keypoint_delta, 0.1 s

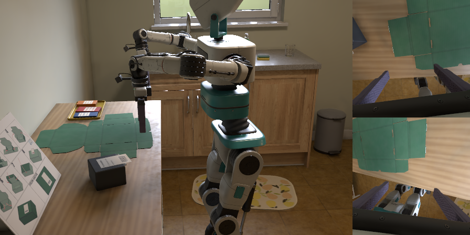R -171 562 2056, 11 92 -38, 4 38 93, 128. L -157 603 1563, 0 100 0, -13 0 99, 128. Base. Camera 727, -1 35 94, 100 2 0

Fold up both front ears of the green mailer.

R490513462506518513491497521 L500500500500500499500500499 B500500500
